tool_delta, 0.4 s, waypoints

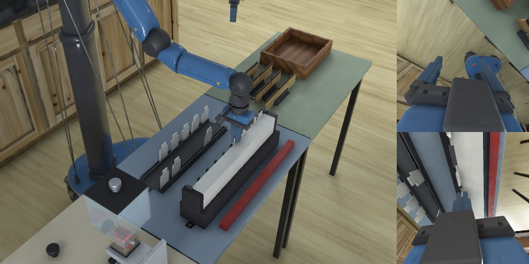R 134 1046 1185, 0 100 0, 82 0 -58, 3. L 171 1000 2015, 0 100 0, -11 0 -99, 94. Base. Camera 1202, 0 65 76, 100 0 0

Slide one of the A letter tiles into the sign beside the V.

R500500500500500500529 L500500500 B500500500
